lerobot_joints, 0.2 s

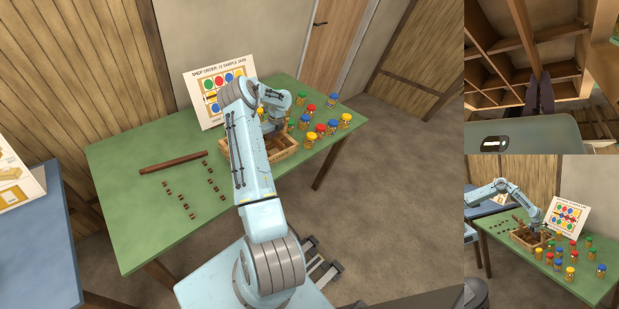R joints 21 64 -46 80 32 67 87, 491 -430 79, 0 0 -100, -5 -100 0, 3. Torso joints 526. Base. Camera 5 140 752, 55 -38 -74, -57 -82 0
{"j1.pos": 20.5, "j2.pos": 64.4, "j3.pos": -45.7, "j4.pos": 80.3, "j5.pos": 32.1, "j6.pos": 66.9, "j7.pos": 86.9, "grip.pos": 4, "t1.pos": 525.9, "forward.pos": 0.0, "left.pos": 0.0, "turn_left.pos": 0.0}

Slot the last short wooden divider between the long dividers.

{"j1.pos": 20.8, "j2.pos": 65.5, "j3.pos": -45.2, "j4.pos": 80.2, "j5.pos": 33.2, "j6.pos": 65.7, "j7.pos": 86.9, "grip.pos": 0, "t1.pos": 525.8, "forward.pos": 0.0, "left.pos": 0.0, "turn_left.pos": 0.0}
